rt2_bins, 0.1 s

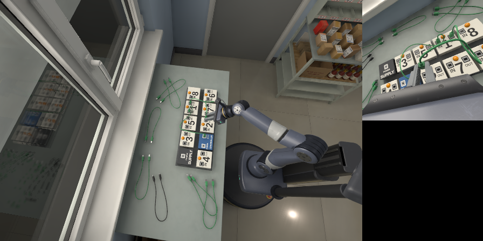R 462 -196 947, 65 -1 -76, -12 -99 -9, 15. Base. Camera 559 245 1935, 5 -38 -93, -99 -13 -1

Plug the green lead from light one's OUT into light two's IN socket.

0 126 134 112 123 128 134 255 128 128 128
